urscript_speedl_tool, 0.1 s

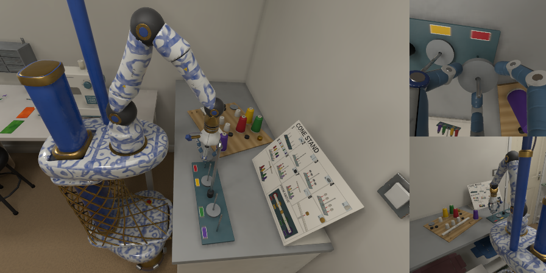R 71 647 622, -1 100 1, 24 -1 97, 50, tips 0 -32 147, 30 17 147, -29 15 146. Base. Camera 1603, 6 66 75, 100 -9 0

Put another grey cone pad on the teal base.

speedl(in_tool([0.000, 0.000, 0.133, 0.00, 0.00, 0.00]), a=5)
rq_move(191)
set_thumb([0.000, 0.000, 0.000])
set_index([0.000, 0.000, 0.000])
set_middle([0.000, 0.000, 0.000])
set_base([0.000, 0.000, 0.00])
